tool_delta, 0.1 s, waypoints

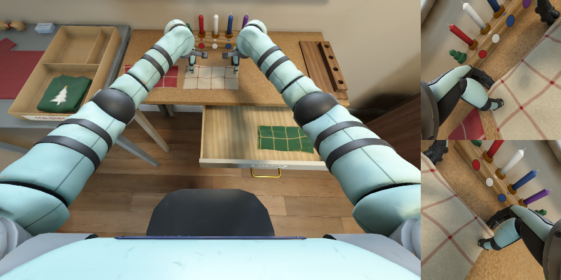R 106 484 540, 0 100 -5, -6 5 100, 36, tips 12 16 105, 18 63 105, 3 64 105. L -78 483 541, 0 100 -5, -4 -5 -100, 34, tips 13 -16 104, 18 -62 105, 3 -63 106. Base. Head 0 55. Camera 1257, 0 93 37, 100 0 0

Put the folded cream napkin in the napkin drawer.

R500500500500500500491t500505500i500496500m500495500 L500500500500500500491t500496500i500504500m500505500 B500501500 E498500
